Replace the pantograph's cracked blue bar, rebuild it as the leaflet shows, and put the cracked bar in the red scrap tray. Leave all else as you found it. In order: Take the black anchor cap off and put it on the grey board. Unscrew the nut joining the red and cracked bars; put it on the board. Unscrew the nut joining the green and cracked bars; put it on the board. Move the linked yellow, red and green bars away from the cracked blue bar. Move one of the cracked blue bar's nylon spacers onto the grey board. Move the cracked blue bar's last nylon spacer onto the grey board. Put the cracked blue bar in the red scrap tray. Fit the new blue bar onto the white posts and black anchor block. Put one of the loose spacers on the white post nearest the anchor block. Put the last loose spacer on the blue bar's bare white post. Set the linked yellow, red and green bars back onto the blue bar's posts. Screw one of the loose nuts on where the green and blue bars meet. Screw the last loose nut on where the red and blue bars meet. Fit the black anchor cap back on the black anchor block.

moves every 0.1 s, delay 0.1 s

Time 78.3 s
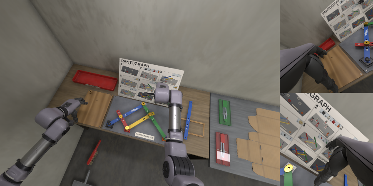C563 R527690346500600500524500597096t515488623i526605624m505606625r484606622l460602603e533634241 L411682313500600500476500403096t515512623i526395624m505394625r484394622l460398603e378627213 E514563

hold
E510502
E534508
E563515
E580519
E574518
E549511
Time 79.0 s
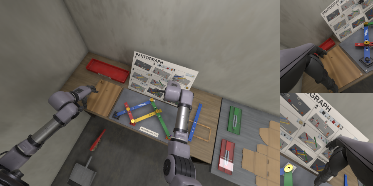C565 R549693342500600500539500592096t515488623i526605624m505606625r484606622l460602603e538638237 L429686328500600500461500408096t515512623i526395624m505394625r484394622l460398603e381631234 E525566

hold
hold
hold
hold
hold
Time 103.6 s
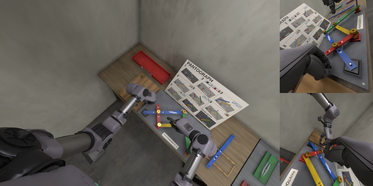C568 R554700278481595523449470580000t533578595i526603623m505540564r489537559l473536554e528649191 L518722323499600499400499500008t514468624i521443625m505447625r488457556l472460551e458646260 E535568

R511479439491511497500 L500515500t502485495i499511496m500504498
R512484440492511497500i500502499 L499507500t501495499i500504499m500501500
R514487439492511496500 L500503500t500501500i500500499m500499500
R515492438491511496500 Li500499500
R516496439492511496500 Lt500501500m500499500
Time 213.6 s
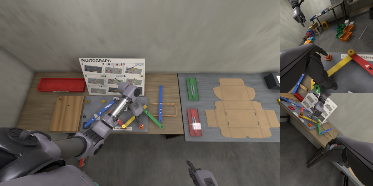C568 R569694216500600500482500598000t533578595i526610621m505540564r489537559l473536554e538632123 L490716299493600494437500577060t515504624i525402626m505457574r489460566l473462559e446653254 E535568

L462500535502497498500t500489490i499510495
L457501540502497497500t500490486i499511490
L454500543502496497500t500490489i499510487
L455500543502496497500t500490494i499509489
L459503540503497497500t500490498i499509494
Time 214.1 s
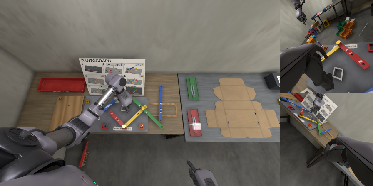C568 R566693215500600500482500598000t533578595i526610621m505540564r489537559l473536554e535631121 L469715315496600497433500574032t515485611i524420616m505457574r489460566l473462559e426649266 E535568

L467506532502498498500i499509497
L478512520501498499500t501490497i500507497m500500499r500500499l500500499
L488517512t500502500i500501500m500499500r500499500l500501500
L495515504t500501500i500500501m500500501r500500501
L499508500501500500500t500495498i499511496m500500499r500500499l500500499
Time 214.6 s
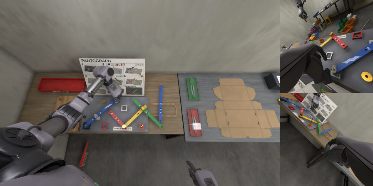C568 R566693215500600500482500598000t533578595i526610621m505540564r489537559l473536554e535631122 L454720330500600499430500571016t516475608i523430609m505456574r489460566l473463559e420643279 E535568

L500503500t500502500i500501500m500501500r500501500l500499500
Lt500497499i500503499
Lt500504501i501495502m500500501r500500501l500500501
Lt500502501i500497501
hold
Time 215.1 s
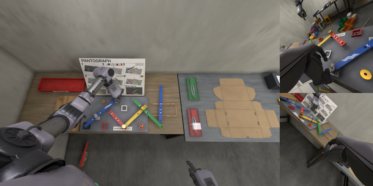C568 R566693215500600500482500598000t533578595i526610621m505540564r489537559l473536554e535631122 L454721330500600500430500571013t516473607i523434608m505457574r489460566l473462559e420643278 E535568

hold
L500509500
L499518499
L500521499
L500518499500500499500t500498500i500501500
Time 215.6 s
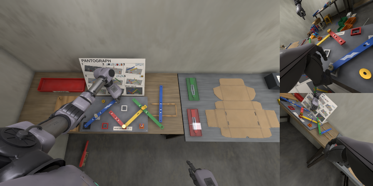C568 R566693215500600500482500598000t533578595i526610621m505540564r489537559l473536554e535631122 L454725330500600500430500571017t515476608i523432609m505457575r489460566l473462560e422643279 E535568

L500511500t500495500i500505500
hold
L500501501i500505500
Li500505500
Lt500499500i500505500
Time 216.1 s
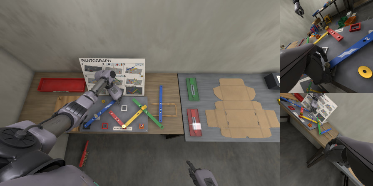C568 R566693215500600500482500598000t533578595i526610621m505540564r489537559l473536554e535631122 L454730329500600500430500571010t516471608i522437609m505457575r489460566l473462560e426643281 E535568

Lt500498500i500505500
L500500499t500497500i500505500
Lt500499499i500501499m500500499
Lt501497498i500503498m500500498r500500498l500500498
Lt501494497i500505496m500500497r500500497
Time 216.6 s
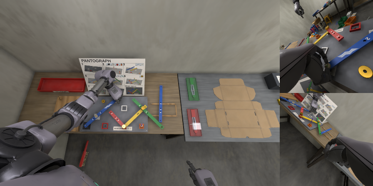C568 R569694216500600500482500598000t533578595i526610621m505540564r489537559l473536554e538632123 L456731330500600500430500571006t515470609i522441610m505457574r489460566l473462560e428644282 E535568

Lt501496498i500504498m500500497r500500497l500500497
Lt501494498i500506497m500500497r500500497
L500498500t501493498m500500497r500500497l500500498
L500491500i500507497m500500497r500500497l500500498
L499483500m500500497r500500497l500500498
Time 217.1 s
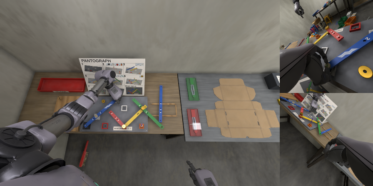C568 R566693215500600500482500598000t533578595i526610621m505540564r489537559l473536554e535631122 L454729329500600500430500571006t516470608i522441609m505457569r489460561l473462556e425643281 E535568

L497476500
L493473499m500500497r500499497l500499498
L482481496
L468491492t501492497m500500497l500499498
L453499489m500499498r500499499l500499498
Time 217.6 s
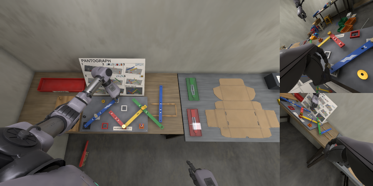C568 R569694216500600500482500598000t533578595i526610621m505540564r489537559l473536554e538632123 L452720329500600500430500571006t516470609i522442610m505456565r488459557l473461553e414643277 E535568

L444501487
L443503488
L450506489m500499499r500499499l500499499
L467517492
L480527495
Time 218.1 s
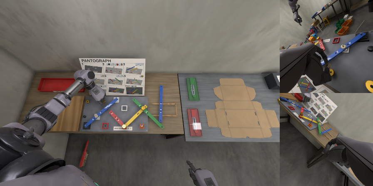C568 R566693215500600500482500598000t533578595i526610621m505540564r489537559l473536554e535631122 L425720323500600500430500571007t515470609i522441610m505455563r488458556l472460551e394636273 E535568

L493531498
L499528500
L500521501
L500513500t501494498i500505497
L500506500t500498499i500502499
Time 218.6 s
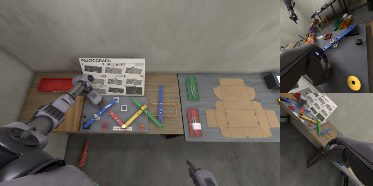C568 R569694216500600500482500598000t533578595i526610621m505540564r489537559l473536554e538632123 L422734323501600500430501571007t515470609i522441610m505455563r488457556l472460550e406640278 E535568

L500502500t500501500i500499500
hold
Lt500502500i500499500
Lt500502500i500498500
Lt500504500i500497500
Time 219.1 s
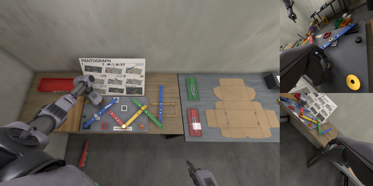C568 R566693215500600500482500598000t533578595i526610621m505540564r489537559l473536554e535631122 L420735322500600500430500571009t515471608i522440610m505455563r488457556l472460550e405639278 E535568

Lt500504500i501493500m500501503r500501503l500501503
Lt500502500m500502507r500502506l500501504
Lm500502507r500502507l500501504
Lt500499500i500499500m500501507r500501506l500501505
Lm500500505r500501504l500501504
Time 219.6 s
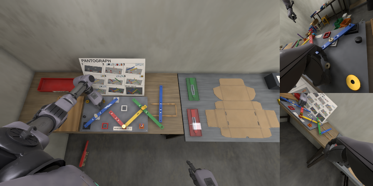C568 R566693215500600500482500598000t533578595i526610621m505540564r489537559l473536554e535631122 L420735322500600500430500571015t515474608i523433610m505457569r489459561l473461554e405639278 E535568

Lr500500503l500501504
hold
hold
L500491500t500502500i500498500m500500501
L500480500
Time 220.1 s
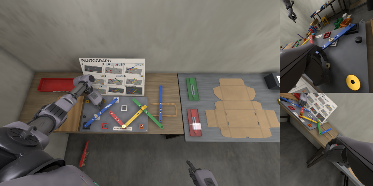C568 R566693215500600500482500598000t533578595i526610621m505540564r489537559l473536554e535631122 L420735322500600500430500571014t515474608i523433610m505457574r489460566l473462559e405639278 E535568

L498469499
L499466495
L501473485
L503484473
L505496459
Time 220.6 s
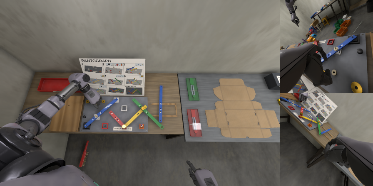C568 R566693215500600500482500598000t533578595i526610621m505540564r489537559l473536554e535631121 L420721318500600501430500571017t515476608i523431610m505457574r489460566l473462559e390634271 E535568

L505502451
L504504456
L503503469
L501502485
L500501494
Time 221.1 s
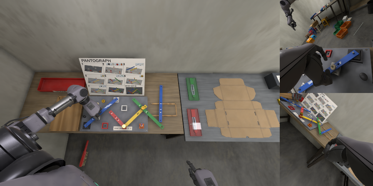C568 R566693215500600500482500598000t533578595i526610621m505540564r489537559l473536554e535631122 L422721299500600500430500571017t515476608i523431610m505457574r489460566l473462559e379631257 E535568

hold
hold
hold
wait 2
L500510501500500501500
L500519501
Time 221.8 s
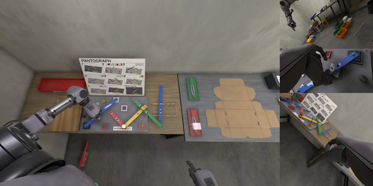C568 R566693215500600500482500598000t533578595i526610621m505540564r489537559l473536554e535631122 L422721298500600500430500571017t515476608i523431610m505457574r489460566l473462559e379631256 E535568

L501522500
L500518500t500498500i500502500
L499511500t500495500i499505500
L500504500500499500500
Li499505500
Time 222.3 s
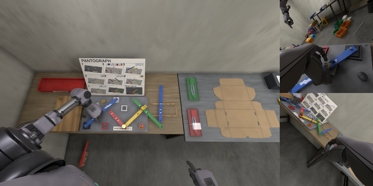C568 R569694216500600500482500598000t533578595i526610621m505540564r489537559l473536554e538632123 L425731299500600500430500571012t515473608i523435610m505457574r489460566l473462559e389638256 E535568

Li499505500
Lt500499500i499505500
Lt500498500i499505500
Lt500497500i500501500
Lt500499499i500502498
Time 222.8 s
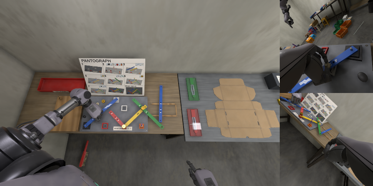C568 R569694216500600500482500598000t533578595i526610621m505540564r489537559l473536554e538632123 L424731299500600500429500570006t515470609i522441610m505457574r489460566l473462559e389638256 E535568

Lt501497498i500504497m500500498r500500498l500500498
Lt501495497i500507496m500500497r500500497
Lt501495498i500506497m500500497l500500497
Lt501493498i500507497m500500497r500500497
L500499500m500500497r500500497l500500498
